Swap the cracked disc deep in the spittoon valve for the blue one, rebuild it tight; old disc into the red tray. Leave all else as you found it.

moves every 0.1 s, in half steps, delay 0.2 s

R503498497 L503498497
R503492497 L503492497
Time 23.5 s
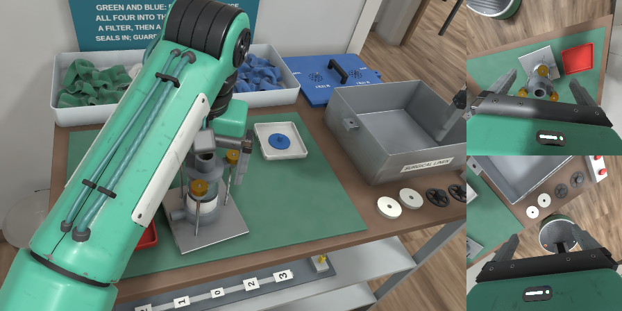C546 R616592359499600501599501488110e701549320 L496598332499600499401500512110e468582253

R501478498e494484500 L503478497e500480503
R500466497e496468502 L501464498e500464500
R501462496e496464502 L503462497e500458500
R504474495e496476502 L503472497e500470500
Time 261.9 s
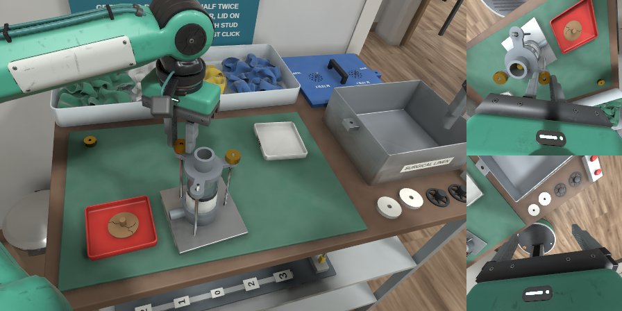C546 R616585359500600501599500487110e683550296 L488606354500600500415500553023e406565312

L498502499502610501500e502504504
L498502499501610498500
L498502499501610498500
L498502499503610500500e502502501
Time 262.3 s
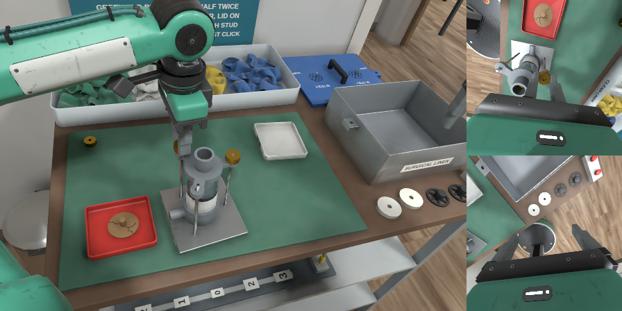C546 R616585359500600501599500487110e683550296 L488606354500600500492500600023e406567312

L498502499503610500500
L498500499503610500500
L498500499503610500500
L498500499503610500500e503504503
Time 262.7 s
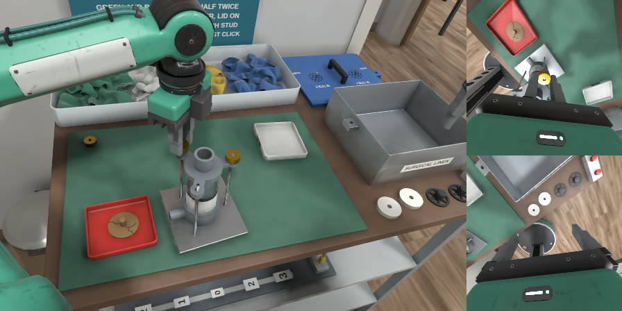C546 R616585359500600501599500487110e683550296 L488606354500600500568500573023e406568312

L498500499503610500500
L498500499503608500500
L500500500501610498500e503502503
L500500500501610498500
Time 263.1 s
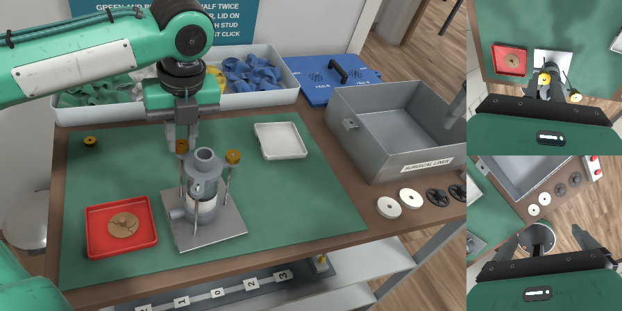C546 R616585359500600501599500487110e683550296 L488606354499600500600501509023e406569312

L501500498501610498500
L501500498501600498500
L501500498501564498500
hold
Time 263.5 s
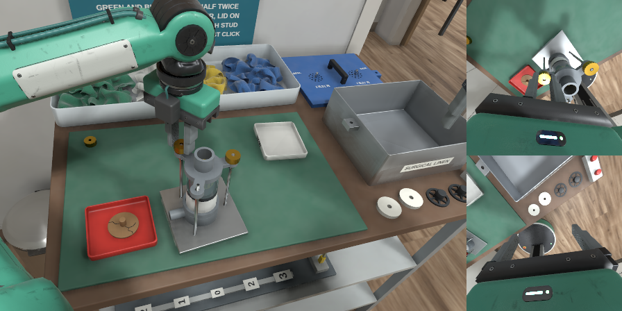C546 R616585359500600501599500487110e683550296 L488606354499600500576500435023e407570313

L501500498501504498500
hold
hold
L501498498501498498510
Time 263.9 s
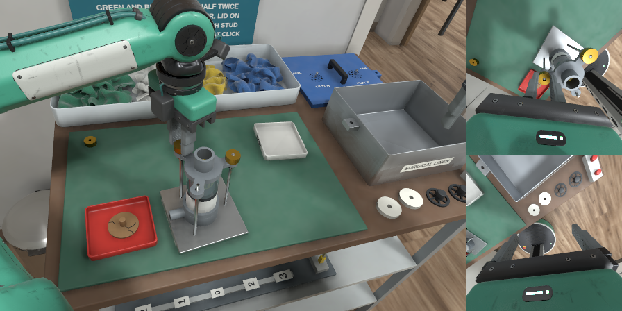C546 R616585359500600501599500487110e683550296 L488606354499600500568500427023e407570313

L501498498501490498509
L500498497500452500500e498490499
L500498497500410500500
L500498497500390500500
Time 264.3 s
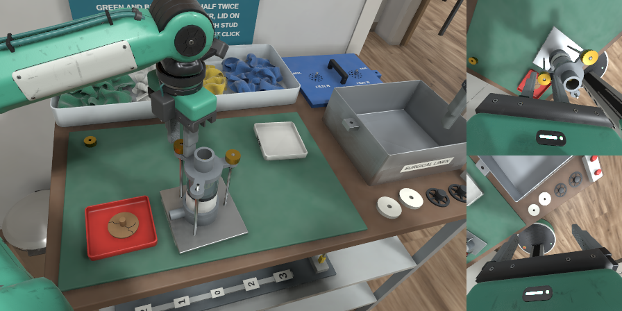C546 R616585359500600501599500487110e683550296 L488606354500600500579500438032e406570312

L500498497498390499500
L501498498498390499500e502496501
L501498498499388502500
L500498497499390502500
